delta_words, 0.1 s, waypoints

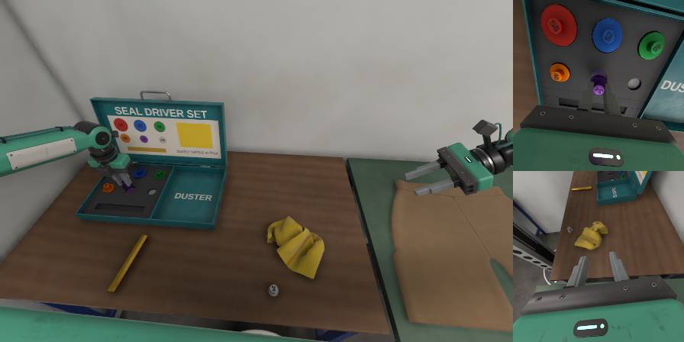R 392 421 348, -82 57 0, 0 0 100, 40. L -470 604 505, 0 100 0, 100 0 -8, 18. Base. Head 5 47. Camera 681, 0 73 68, 100 0 0

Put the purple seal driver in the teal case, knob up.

R right 0 L right 1 down 13 near 1 cw 1 close 18 B501500500 E501500
